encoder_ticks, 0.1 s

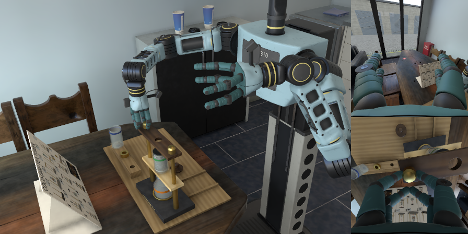R joints 82 33 -80 82 83 -95 -35, 540 -151 316, 0 0 -100, 11 99 0, 20, tips 18 -18 131, 19 18 131, -19 6 127, -19 -6 127. L joints 29 47 14 131 -119 67 -76, 518 271 645, 93 -37 -7, -37 -93 2, 112, tips 19 66 131, 19 -66 131, -19 -66 131, -19 66 131. Torso joints 758. Base. Camera 900 886 992, -38 -77 -51, -88 47 -6
2986,2421,1137,2983,2990,971,1647,20,18,-18,131,19,18,131,-19,6,127,-19,-6,127,2381,2583,2211,3543,688,2807,1185,112,19,66,131,19,-66,131,-19,-66,131,-19,66,131,758,0,0,2048

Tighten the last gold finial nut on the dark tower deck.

2988,2450,1137,3012,2997,969,2108,6,19,-5,126,19,-2,123,-19,-1,123,-19,2,123,2388,2586,2209,3542,690,2810,1187,112,19,66,131,19,-66,131,-19,-66,131,-19,66,131,756,0,0,2048
